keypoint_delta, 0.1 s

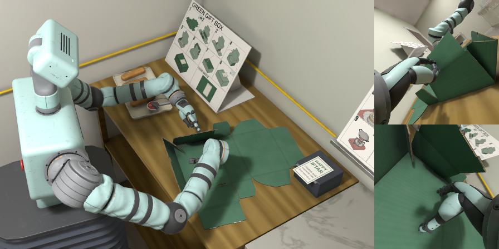R 70 1359 1228, 1 100 3, 7 -3 100, 81, tips 13 -11 102, 18 89 104, 4 90 105. L 3 1307 1356, 34 83 -45, -51 56 65, 0, tips 27 -66 79, 24 -99 100, 4 -34 54. Base. Camera 1372, -1 69 73, 100 2 0

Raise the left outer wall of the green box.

R500515501499499504496503488t498505501m502495503 L498496515498501502498501502t500500500i499504502m500500500 B500500500
